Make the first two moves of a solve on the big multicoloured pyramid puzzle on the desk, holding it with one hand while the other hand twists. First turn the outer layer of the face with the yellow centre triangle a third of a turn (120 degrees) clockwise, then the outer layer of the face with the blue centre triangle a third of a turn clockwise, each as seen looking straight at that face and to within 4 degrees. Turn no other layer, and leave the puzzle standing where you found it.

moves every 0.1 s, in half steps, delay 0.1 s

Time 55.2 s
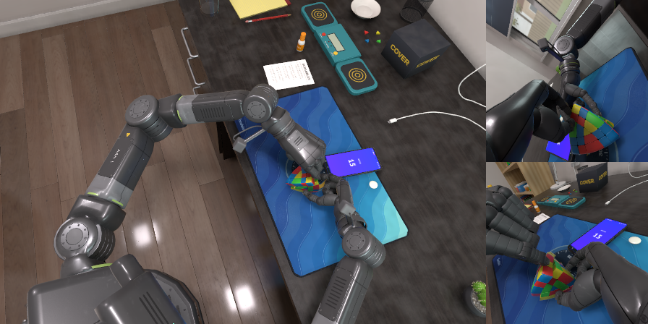C565 R549691320436559549563505577026t514519624i514574625m507544565r490542558l479541553e524670210 L544676323544589490446535577004t513467623i516440624m506455564r490459558l478459552e441669356

Rt504508499i501492499 L498514488509518494500t503499500i500499501m500501504l501501503
R494494501 L502512491t503500500i499497501m500502505r500503504l501502506
Lt504499500m500502504r500502504
Ri502492499 Lt505498500m500501503l500501502
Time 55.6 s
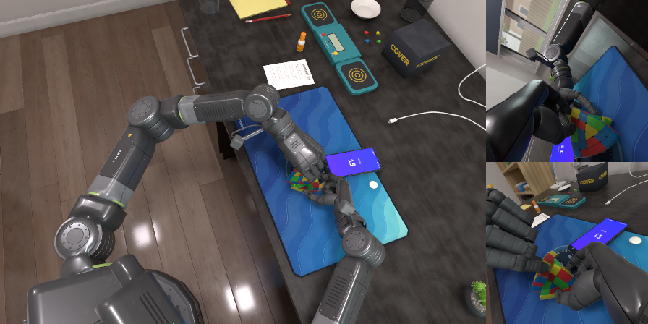C565 R549691320436559549564505577025t515520624i514574625m507544565r490542558l479541553e524670210 L543676322547588491456532584008t512471624i516438625m506457569r490460561l479460556e441669356

Lt505496500i500502500m500498503r500499503l500500501
R496496499500498498500t503506499i502493499 L503512493500502502500t504494499i501504499r500499502
R497498496497498496500 L503512495t504485496i502512496m500499500r500499499l500499499
R499498496494500493500 L505512493503502505500t505479494i503517494m500500497r500500497l501500497
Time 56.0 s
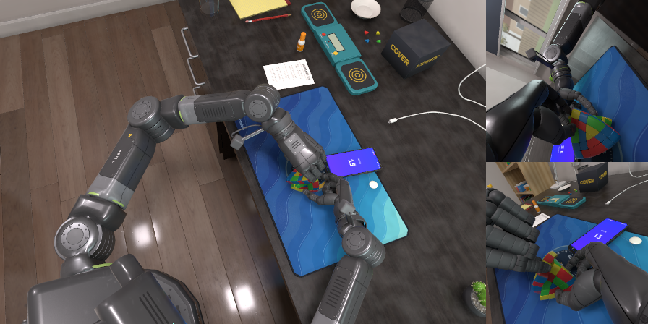C565 R549691320436560548563505577025t515520624i515574625m507544565r490542558l479541553e524670211 L543676322547588492456532584008t512472624i516440625m506457574r490460566l479461559e441669356

R499500496494500491500t502507499i501492499 L508510490504500507500t504487497i501508498r500500497l501500497
R499500496494500493500 L512508487506500511500t502495499i500499500m500500497r500500497l500500497
R497504496 L514508487507500513500t500496499i499499500m500500498r500499498
R497504496498500498500 L516508486509502512500t500494499i500501500m500500498l500499499
